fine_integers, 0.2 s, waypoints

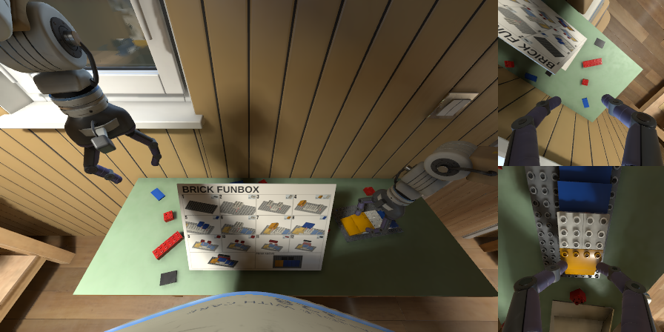R 346 -409 54, -3 16 -99, -99 -17 1, 44, tips 0 -29 146, 0 31 146. L 342 253 340, 0 0 -100, -62 78 0, 63, tips 0 40 146, 0 -39 147. Base. Head 0 48. Camera 97 -1 622, 67 0 -74, 0 -100 0
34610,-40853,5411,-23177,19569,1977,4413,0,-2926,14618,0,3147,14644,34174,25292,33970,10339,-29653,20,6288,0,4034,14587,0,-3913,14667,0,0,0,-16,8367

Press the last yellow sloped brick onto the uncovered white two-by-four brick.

34611,-40857,5480,-23185,19575,1976,5060,0,-3730,14615,0,3696,14642,35510,26552,31589,9025,-30208,-8,7026,0,4381,14583,0,-4304,14659,-2,1,2,-20,8395
